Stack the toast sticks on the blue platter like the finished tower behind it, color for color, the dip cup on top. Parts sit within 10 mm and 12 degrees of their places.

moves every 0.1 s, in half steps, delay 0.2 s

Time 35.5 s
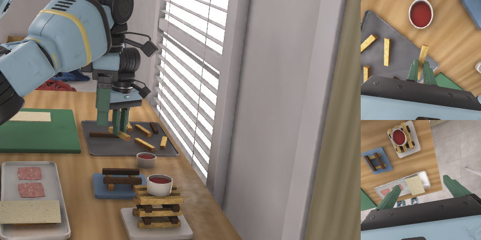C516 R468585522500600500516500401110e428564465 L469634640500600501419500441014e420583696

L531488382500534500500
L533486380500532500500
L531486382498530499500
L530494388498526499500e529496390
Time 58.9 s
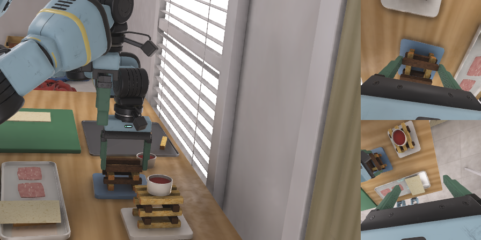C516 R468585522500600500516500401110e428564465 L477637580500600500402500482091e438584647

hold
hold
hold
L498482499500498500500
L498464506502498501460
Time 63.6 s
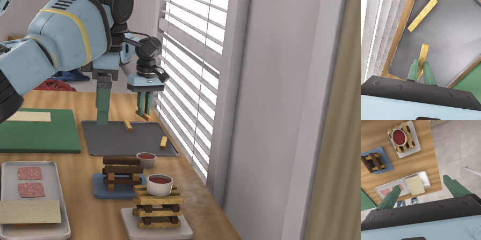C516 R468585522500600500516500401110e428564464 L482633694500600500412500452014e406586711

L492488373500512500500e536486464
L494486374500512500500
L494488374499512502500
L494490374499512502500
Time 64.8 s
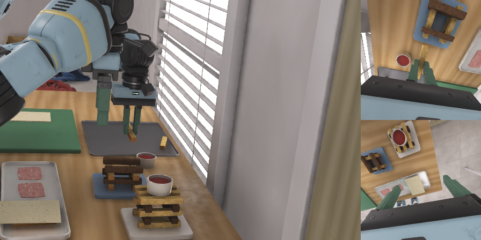C516 R468585522500600500516500401110e428565465 L477624611500600500403500477014e432578673

L496518428498504499500e510500440
Re498502499 L497530467e506512476
L501518491
L501502498
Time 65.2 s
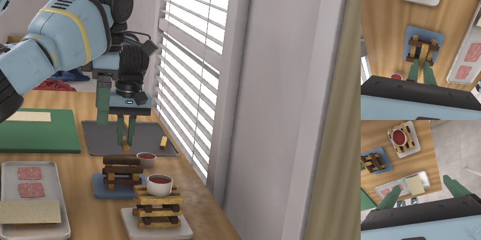C516 R468585522500600500516500401110e428564465 L475625588500600501402500482014e436577655

hold
hold
hold
hold
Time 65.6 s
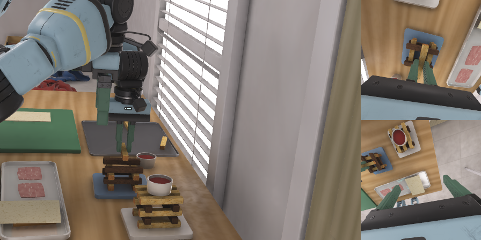C516 R468585522500600500516500401110e428564464 L475627587500600500402500481014e436578654

L499512502
L500524500
L500526500
L500522500500502500500
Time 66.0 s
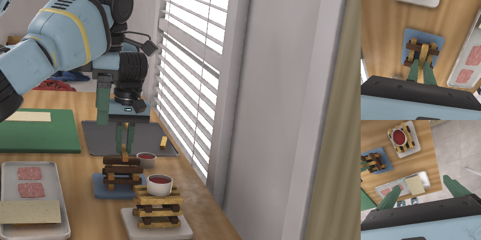C516 R468585522500600500516500401110e428564464 L475629587500600500402500481014e436579654

L500516500
L500510500500500500513
hold
hold
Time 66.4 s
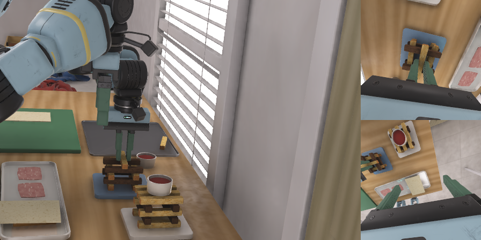C516 R468585522500600500516500401110e428564464 L475633587500600500402500482019e437582655

hold
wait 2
L500482500
L499464509500500500503
L498456544500498500500
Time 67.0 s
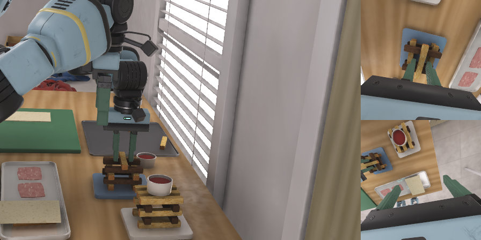C516 R468585522500600500516500401110e428564464 L475632587500600500402500482027e437581655

L495460585e483478575
L494480615e476486596
L494502627e469506606
L493514629502498501500e464516603
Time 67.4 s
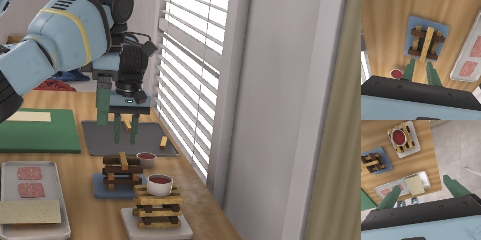C516 R468585522500600500516500401110e428564464 L475625600500600500402500481030e435578663

L493516629e453514601
L494516627500498500500e450512592
L493516629500496500500e447516585
L493512629e440514581
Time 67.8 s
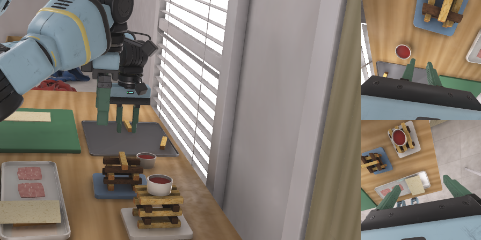C516 R468585522500600500516500401110e428564464 L473628632500600500402500480030e424580691

L491514630e441514572
L493514629502498501500e441514562
L494514630502496501500e441514554
L493514629e442510548
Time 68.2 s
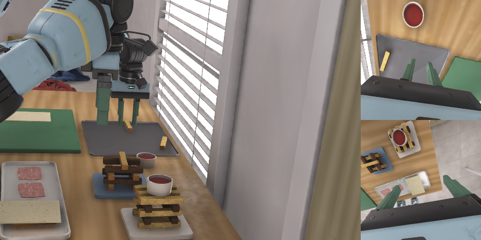C516 R468585522500600500516500401110e428564465 L472631660500600500402500478030e410584707

L491514630500498500500
L494514630500498500500
L494514627
L494520623500498500500
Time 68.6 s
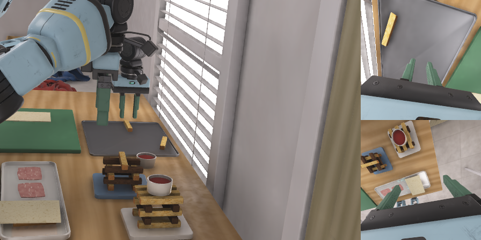C516 R468585522500600500516500401110e428564465 L470633685500600500403500476030e401586715

L493526610e473508516
L495532573
L500532533
L501522510
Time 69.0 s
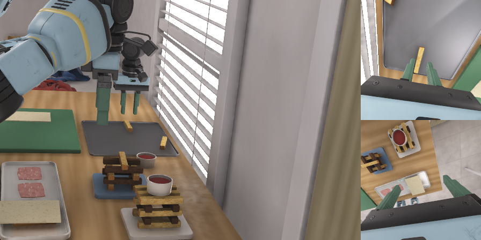C516 R468585522500600500516500401110e428564465 L469639712500600499403500475030e392589720

hold
hold
L498500499
hold
hold
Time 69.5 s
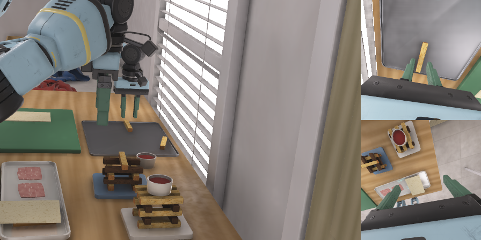C516 R468585522500600500516500401110e428564464 L469642713500600500403500475030e392590721

hold
L501520498
L499538497
L498538499
L500526500500500500482
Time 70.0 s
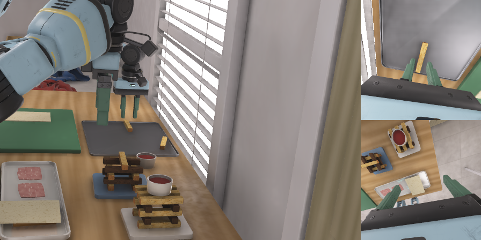C516 R468585522500600500516500401110e428564464 L469644713500600500403500475030e392591721

hold
hold
L500500500
hold
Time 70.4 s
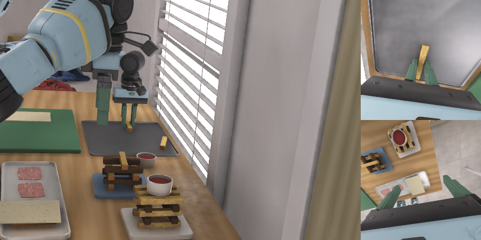C516 R468585522500600500516500401110e428564464 L469650713500600500403500475014e392593721

hold
L499480502
L499456497500502500500
L504430476
L507416445e519464489
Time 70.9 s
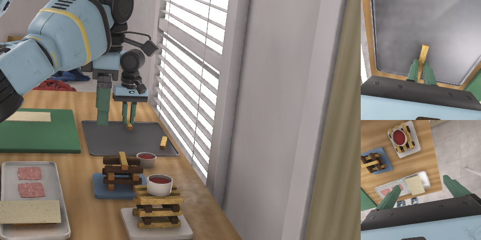C516 R468585522500600500516500401110e428564464 L469647713500600500403500476014e392593721

L511432409e527464484
L514462383502502501500
L516482369
L517486368500502500500
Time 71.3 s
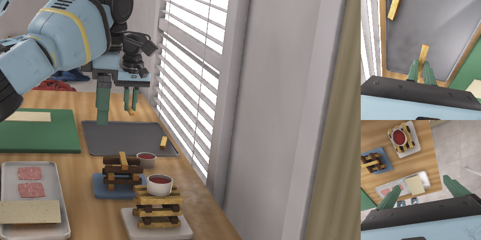C516 R468585522500600500516500401110e428564464 L471632698500600500403500476014e395586719

L515490367e556486458
L516488369498502499500e557482449
L517488368e563486441
L516490369499502502500e563490433
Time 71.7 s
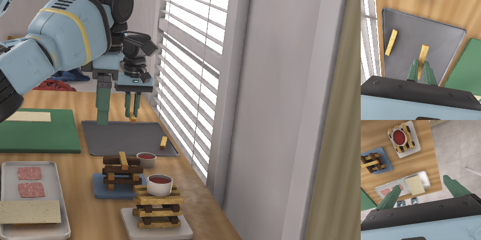C516 R468585522500600500516500401110e428564465 L474629669500600501402500478014e407584710

L516488369e561484425
L517486368498502499500e558484418
L516488369498504499500e555490412
L515488367e553490401
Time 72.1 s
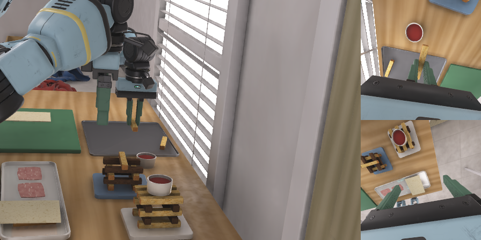C516 R468585522500600500516500401110e428564465 L477626640500600501402500479014e421581696

L517488368e544488395
L516490369500502500500e536488390
L515496374e527494389
L514500383e520496389
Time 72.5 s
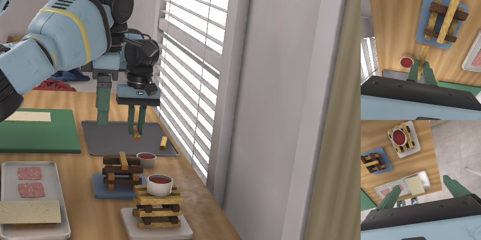C516 R468585522500600500516500401110e428564465 L481624607499600500402499481014e434577668

L508516422
L503528462
L504518491
L503508499
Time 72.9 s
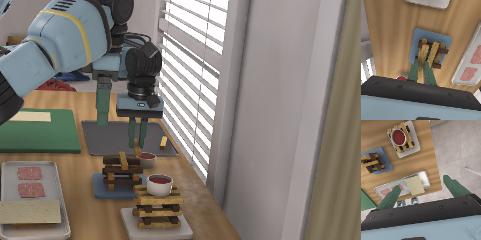C516 R468585522500600500516500401110e428564465 L483626589500600501402500482014e437578650

hold
hold
hold
L499500502
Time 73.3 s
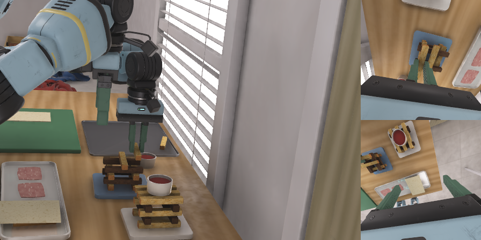C516 R468585522500600500516500401110e428564465 L483627589500600500402500482014e437579650

hold
hold
L500512500
L500524500
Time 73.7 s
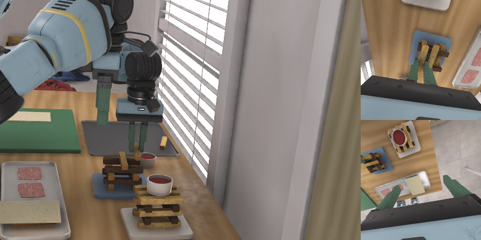C516 R468585522500600500516500401110e428564465 L483627589500600500402500482014e437579651

L500526500
L500522500
L500516500
L500510500498500499506
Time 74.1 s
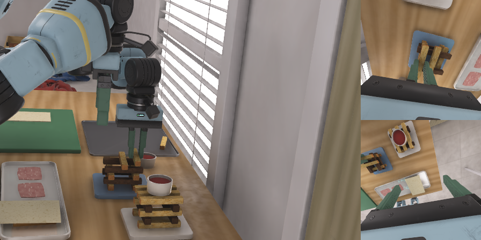C516 R468585522500600500516500401110e428564465 L483632589500600500402500482014e437582651

hold
hold
hold
hold
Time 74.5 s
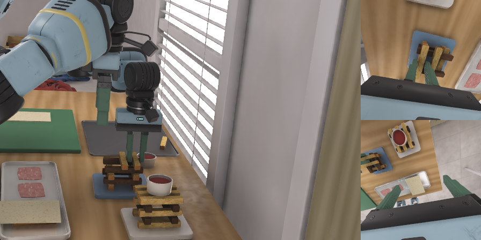C516 R468585522500600500516500401110e428564465 L483634589500600499402500482020e437583652

hold
L497484501
L497466508502500501540
L505458539502488501540
L514460574500474500540e491478551
L520482601500462500540e489488569
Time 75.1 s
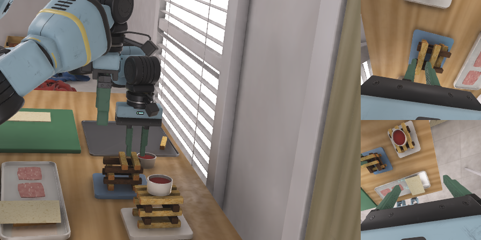C516 R468585522500600500516500401110e428564465 L483628592500600500402500478038e437580654

L521506614500454500540e486500577
L522522617500448500540e479508580
L523518618500444500529
L522518620500440500500
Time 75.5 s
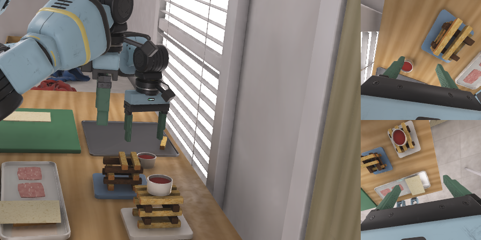C516 R468585522500600500516500401110e428564464 L488627616500600500415500447096e433579670

L522516620500438500500
L522518617500440500500e479506551
L523520618502442501500
L523518618500446500500
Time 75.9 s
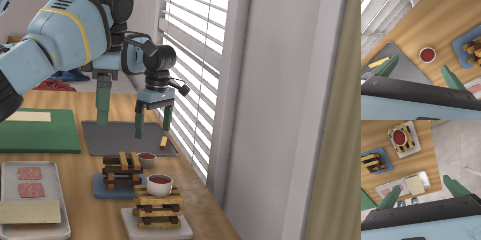C516 R468585522500600500516500401110e428564464 L493631642500600500448500415110e428581684

L522520617500450500500
L521526611500456500500
L518532597500464500500e493510515
L513534564500478500500e496508507
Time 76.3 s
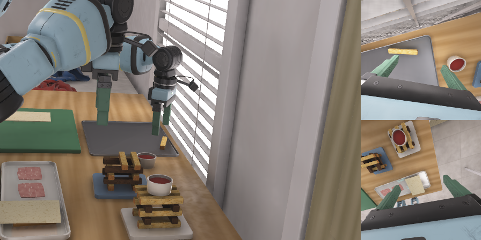C516 R468585522500600500516500401110e428564464 L498636668499600500484500401110e425585691

L507530526e502514501
L501520506
L500504500501500498500
hold
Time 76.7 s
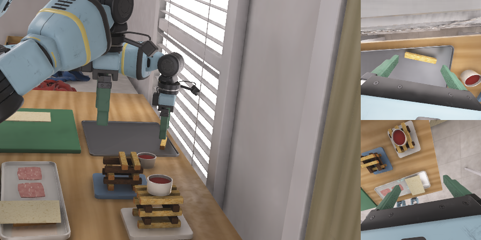C516 R468585522500600500516500401110e428564464 L500642676499600499493499400110e424587692

hold
hold
L503520499
L503536499
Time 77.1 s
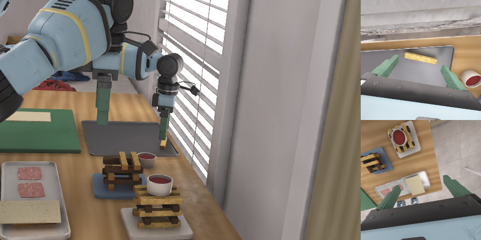C516 R468585522500600500516500401110e428564465 L500642676500600500494500400110e424587692

L503538499500502500500
L501526498500502500480
L500512500
L500504500
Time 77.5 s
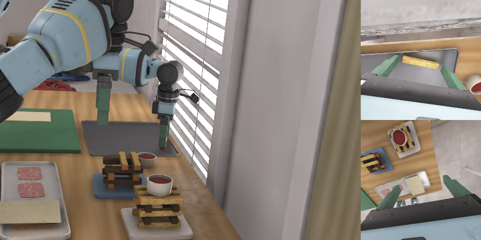C516 R468585522500600500516500401110e428564465 L500649676500600500493500400110e424590692

hold
hold
hold
L500482500
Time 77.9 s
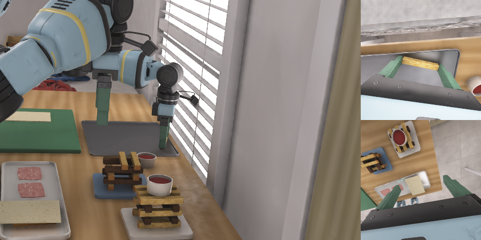C516 R468585522500600500516500401110e428564465 L500649676500600500493500400091e425591692

L498458496502498501500
L490428475500496500500
L480414446500494500500
L469430415500492500500e497456498
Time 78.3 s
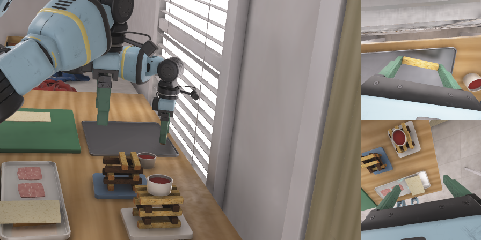C516 R468585522500600500516500401110e428564465 L500643675499600500494500400091e424589692

L460460388500492500500
L456478376500490500500
L456484373500490500500
L456484376499490502500e520484463
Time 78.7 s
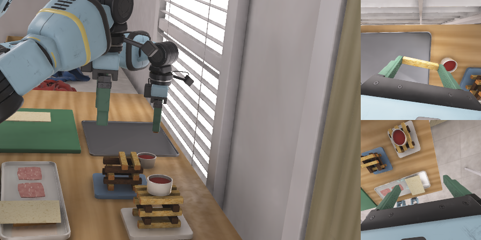C516 R468585522500600500516500401110e428564465 L491630651500600500501500400091e424581690

L456484373499488502500e519478455
L456484376500488500500e522480448
L455488375500490500500e525486440
L456486376499490502500e523482432
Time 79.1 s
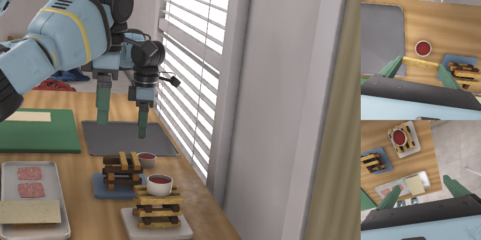C516 R468585522500600500516500401110e428564465 L481626624500600501509501400091e429577681

L456484376499490502500
L457492379500492500500
L460498388498494499500
L474514423
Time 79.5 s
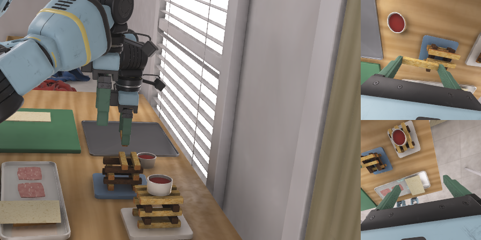C516 R468585522500600500516500401110e428564465 L471624597500600501516501401091e433573664

L488524464499498502500
L498520489
hold
hold
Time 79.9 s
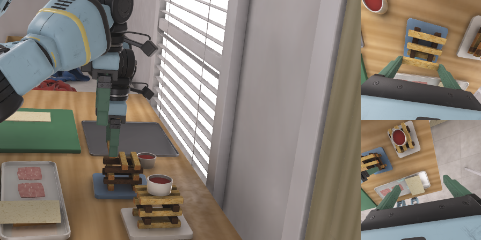C516 R468585522500600500516500401110e428564464 L467627586499600501519501402091e435574657

hold
hold
L501512498499500497500e499498502
L501524498
L501526498
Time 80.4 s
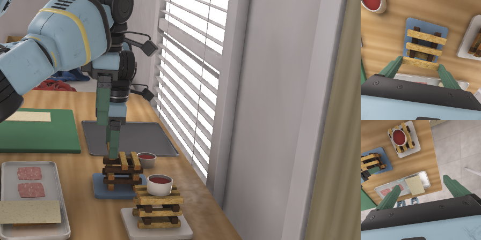C516 R468585522500600500516500401110e428564465 L468628586500600500518500402091e435575656

L501522498
L500516500
L500510500500500500519
hold
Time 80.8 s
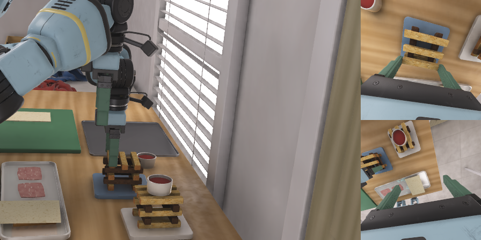C516 R468585522500600500516500401110e428564465 L468633586500600500518500402091e436577656

hold
hold
hold
hold
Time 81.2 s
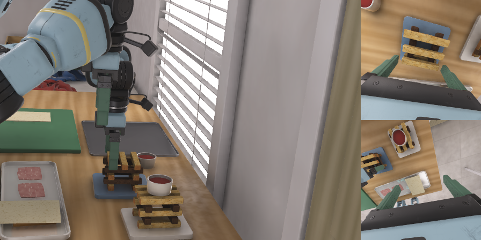C516 R468585522500600500516500401110e428564465 L468634586500600500518500402110e436578656

L500482500
L503466507499500502472
L515458536
L531464570
L542486597e487496561
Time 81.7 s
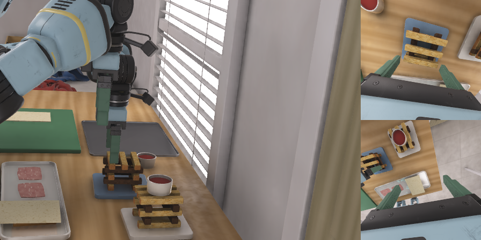C516 R468585522500600500516500401110e428564465 L469628589500600500518500402087e435575659

L549512608e485508567
L551524609e486518562
L549526608e485520557
L546530602e486520548
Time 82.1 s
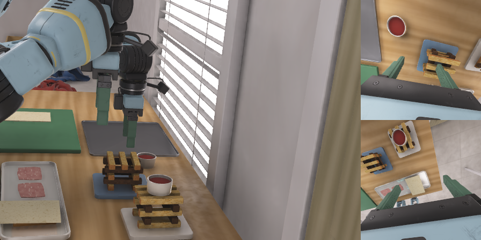C516 R468585522500600500516500401110e428564465 L478628608500600499518499402082e433576669

L541536591
L527536558
L511532527
L503520507
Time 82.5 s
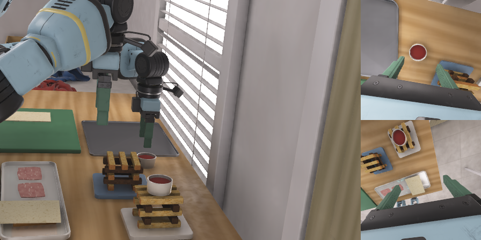C516 R468585522500600500516500401110e428564465 L488635629500600499519499402082e430580680

hold
hold
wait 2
L501516498
L502534497501500498500
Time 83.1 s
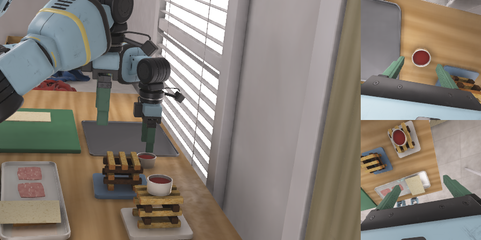C516 R468585522500600500516500401110e428564465 L488638631500600500518500402082e430583681

L501544498
L500540500
L500534500
L500522500500500500470
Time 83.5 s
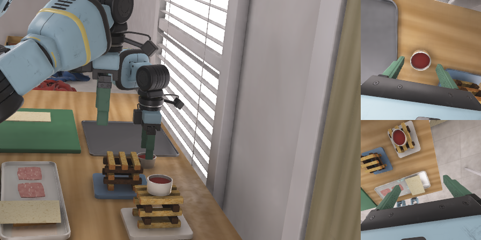C516 R468585522500600500516500401110e428564465 L489645630500600500518500402082e430587681

L500512500
hold
hold
hold
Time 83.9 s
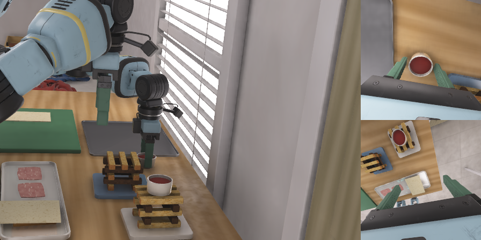C516 R468585522500600500516500401110e428564465 L488649630500600500518500402056e430589681

hold
L500490500e502488497
L500476500e498478499
L498456499
L499436494
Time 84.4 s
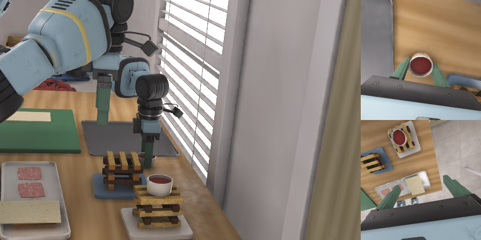C516 R468585522500600500516500401110e428564465 L489648630500600500518500402055e430587681

L493426478
L488418456
L480432432
L475450417e513470451
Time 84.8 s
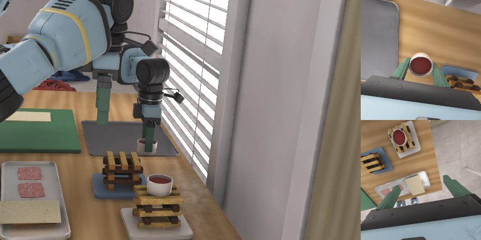C516 R468585522500600500516500401110e428564465 L488634627501600500518500402055e430580678

L472464408e514470442
L471468405499500502500
L471472405
L473476409
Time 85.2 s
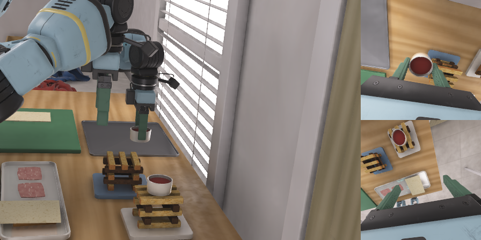C516 R468585522500600500516500401110e428564465 L482623609500600501518500402055e433574666

L476488420
L480500435
L490512465e503498473
L496518488
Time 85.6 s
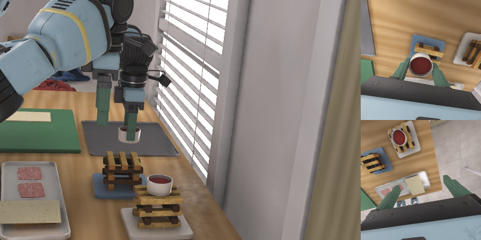C516 R468585522500600500516500401110e428564465 L476619590500600500518500402055e435572654

L500512500
L502504501
hold
hold
